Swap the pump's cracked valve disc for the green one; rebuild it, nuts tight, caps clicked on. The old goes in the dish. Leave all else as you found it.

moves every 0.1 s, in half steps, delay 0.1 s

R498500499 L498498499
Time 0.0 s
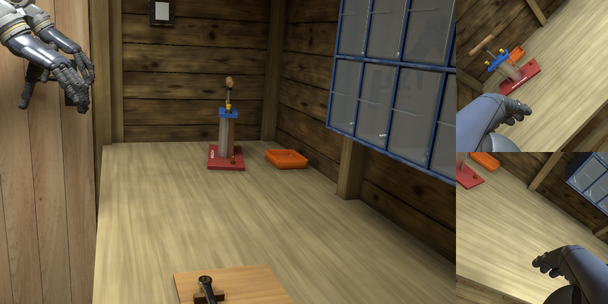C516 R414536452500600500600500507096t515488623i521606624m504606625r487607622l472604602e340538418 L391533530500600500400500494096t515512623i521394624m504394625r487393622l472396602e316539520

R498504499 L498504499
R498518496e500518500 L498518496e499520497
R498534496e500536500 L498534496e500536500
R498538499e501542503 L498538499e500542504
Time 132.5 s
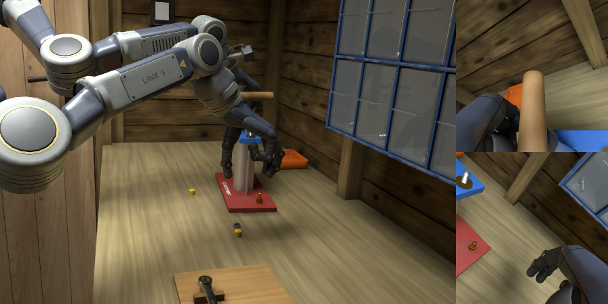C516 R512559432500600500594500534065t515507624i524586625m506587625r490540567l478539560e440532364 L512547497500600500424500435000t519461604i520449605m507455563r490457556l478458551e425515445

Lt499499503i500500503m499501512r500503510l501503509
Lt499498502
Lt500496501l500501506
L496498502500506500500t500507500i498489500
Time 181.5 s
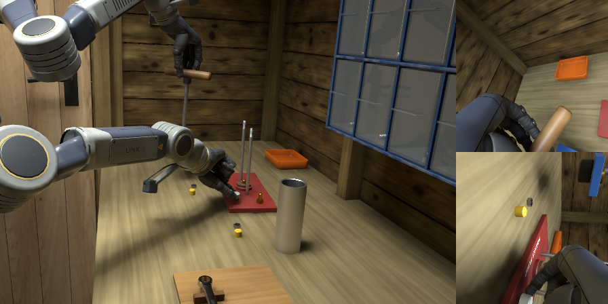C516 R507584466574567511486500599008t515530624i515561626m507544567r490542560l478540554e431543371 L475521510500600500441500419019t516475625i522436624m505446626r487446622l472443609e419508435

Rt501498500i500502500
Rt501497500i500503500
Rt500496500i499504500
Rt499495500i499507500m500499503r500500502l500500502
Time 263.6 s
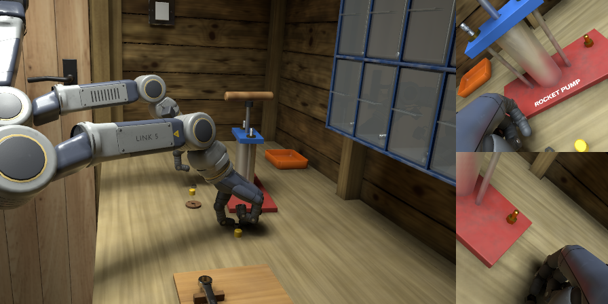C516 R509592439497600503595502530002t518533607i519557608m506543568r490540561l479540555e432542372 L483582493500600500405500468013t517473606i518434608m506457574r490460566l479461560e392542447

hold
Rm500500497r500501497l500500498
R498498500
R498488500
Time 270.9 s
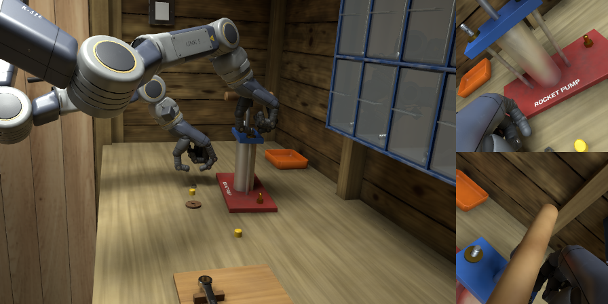C516 R518552475496600502594503533009t515529608i518561607m506543574r490540566l479539559e455514399 L483582492500600500405500469013t517473606i518434608m506457574r490460566l479461560e392542447

R497500528t503504498i500501500
R493502526i500501501
R482502505t502505498
R469498481t501502499
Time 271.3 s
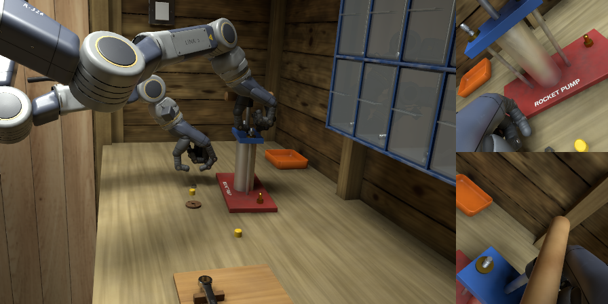C516 R516552479496600502594503534006t518532606i518562608m506543574r490540566l479539559e454515401 L483583493500600500405500468013t517473606i518434608m506457574r490460566l479461560e392542447

R477496471t499500500
R495496474
R505500472i500498499
R513502468t500499500
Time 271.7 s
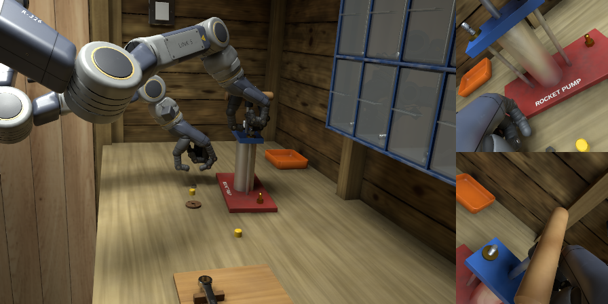C516 R513552476497600503594502535008t517533606i518567610m506543574r490540566l479539559e454517396 L483582494500600500405500468013t517473606i518434608m506457574r490460566l479461560e392542447

R525502483i500494497
R528500511i500495498
R515498525i500498499
R499498528i500500501
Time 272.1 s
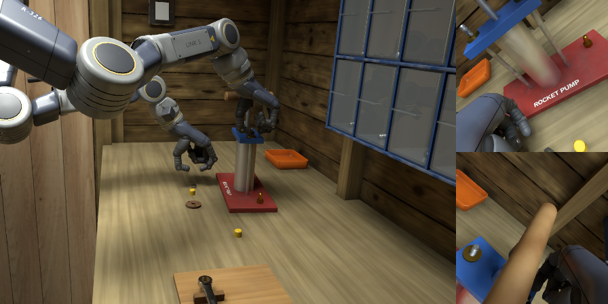C516 R518552475496600502594503533008t515529608i518561607m506543574r490540566l479539559e454515399 L483582492500600500405500469013t517473606i518434608m506457574r490460566l479461560e392542447

R493498532t503503499i500501501
R491500530t505504498
R482502507e500504492
R471500483t501502499e499516468
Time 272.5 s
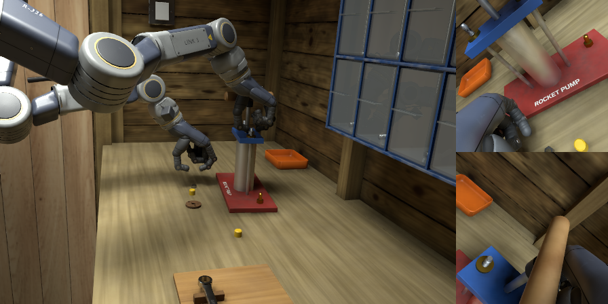C516 R516552479497600502594502534005t518532606i518562608m506543574r490540566l479539559e454514401 L483583493500600500405500468013t517473606i518434608m506457574r490460566l479461560e392542447

R477498471t499500500e499516470
R493496474t499499500
R505500472
R511502472i500496498
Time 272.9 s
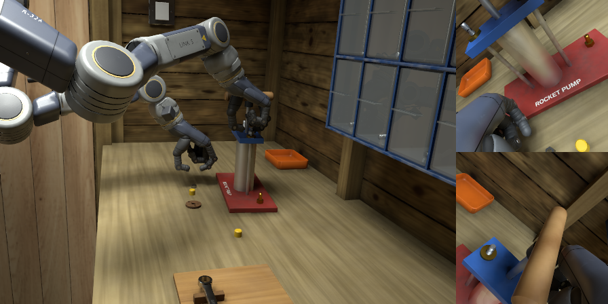C516 R514552475497600503594502534008t518532606i518566609m506543574r490540566l479539559e454517396 L483582493500600500405500468013t517473606i518434608m506457574r490460566l479461560e392542447

R518502493i500495497
R525500515i500495498
R515498527i500499499
R501498526i500500501
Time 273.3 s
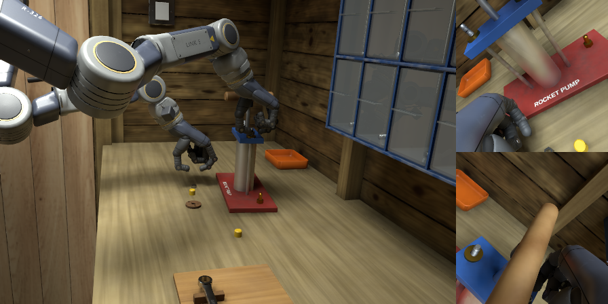C516 R518552475496600502594503533008t515529608i518561607m506543574r490540566l479539559e455514399 L483582492500600500405500469013t517473606i518434608m506457574r490460566l479461560e392542447

R495500528i500501501
R497500528t504504498
R499500516t503504497
Rt501502499
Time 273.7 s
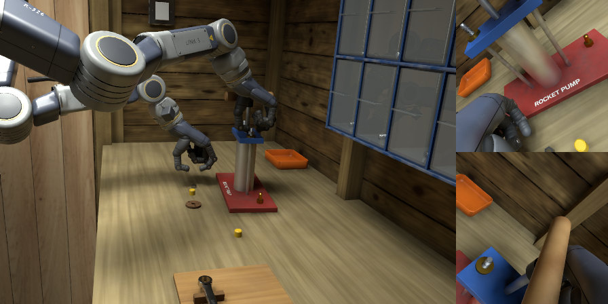C516 R517553480496600502594503534006t518532606i518562608m506543574r490540566l479539559e454513402 L483583493500600500405500468013t517473606i518434608m506457574r490460566l479461560e392542447

hold
Rt499499501
hold
hold
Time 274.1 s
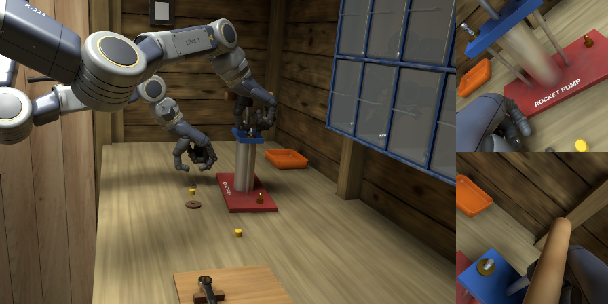C516 R517552480497600502594502533006t518532606i518562608m506543574r490540566l479539559e454514402 L483582493500600500405500468013t517473606i518434608m506457574r490460566l479461560e392542447

R482500489
R469500477
R479500473
R497498476 L498498498
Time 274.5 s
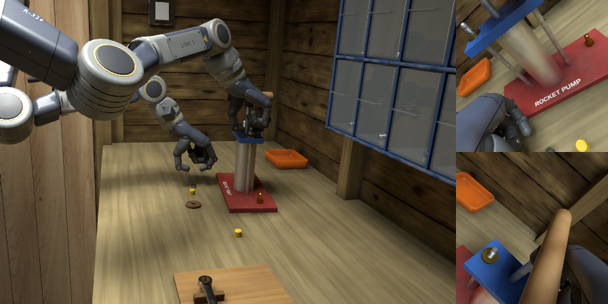C516 R513552477497600503594502534007t518532607i518563609m506543574r490540566l479539559e454517398 L483582493500600500405500468013t517473606i518434608m506457574r490460566l479461560e392542447

R507500472
R513500468
R525500481i499496498
R528500505
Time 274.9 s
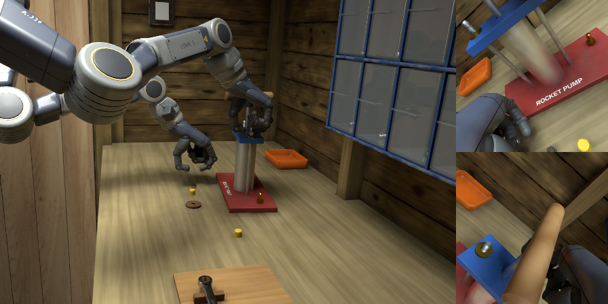C516 R516553474496600502594503534006t518532607i518563608m506543574r490540566l479539559e454517396 L483582493500600500405500468013t517473606i518434608m506457574r490460566l479461560e392542447

R515498525
R501498528i500500501
R495500530t502504498i500501501e501486518
R493500526t503505497
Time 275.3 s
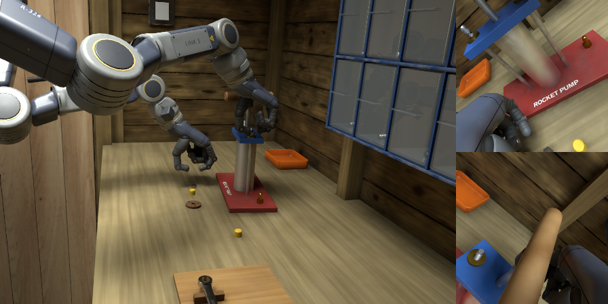C516 R517552478496600503594503534009t517529608i518562608m506543574r490540566l479539559e454514401 L483582492500600500405500469013t517473606i518434608m506457574r490460566l479461560e392542447

R482500503t502505497
R469500481
R477498471t500500501
R493496474t499499501
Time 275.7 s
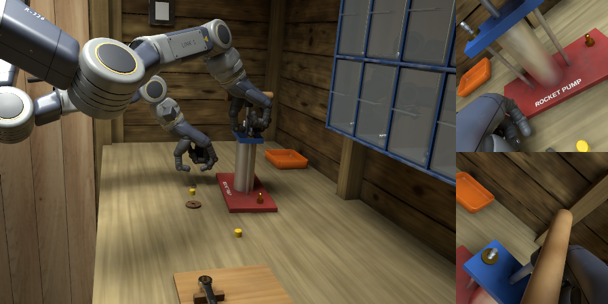C516 R513552477497600503594502534006t518533606i518564609m506543574r490540566l479539559e454517397 L483582493500600500405500468013t517473606i518434608m506457574r490460566l479461560e392542447

R505500474i500498499
R509502476i500495497
R518500497i500494497
R525498517
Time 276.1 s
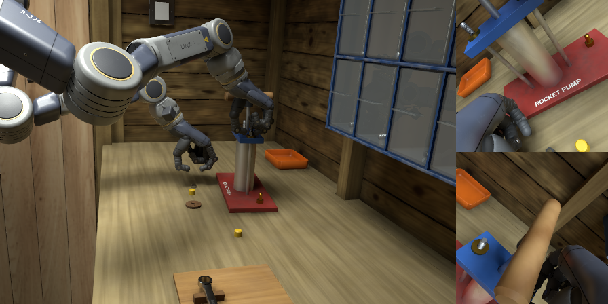C516 R516553473496600502594503533006t517532606i518563607m506543574r490540566l479539559e454516396 L483582493500600500405500468013t517473606i518434608m506457574r490460566l479461560e392542447

R515498527i500498500
R501498526i500501501
R497500528t503504498
R493502526t504505497
